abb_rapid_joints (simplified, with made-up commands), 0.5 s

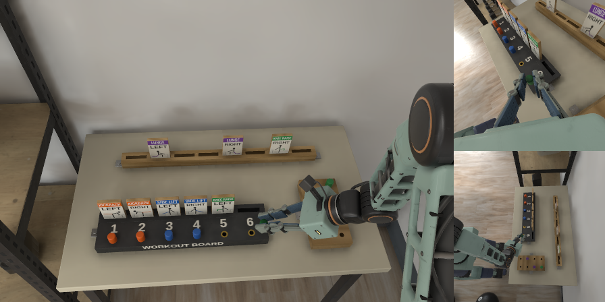R joints -1 33 -13 137 -89 -51 -164, 412 125 923, 24 67 -70, 94 -35 -1, 18. Torso joints 396. Base. Camera 8 281 1757, 60 -8 -80, -8 -100 3
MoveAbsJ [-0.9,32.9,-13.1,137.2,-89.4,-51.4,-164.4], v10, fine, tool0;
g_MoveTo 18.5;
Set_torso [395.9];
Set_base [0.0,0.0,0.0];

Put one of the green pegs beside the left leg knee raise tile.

MoveAbsJ [-9.9,36.5,-5.0,136.0,-71.7,-45.4,-168.0], v200, fine, tool0;
g_MoveTo 0.0;
Set_base [-0.1,0.2,0.0];
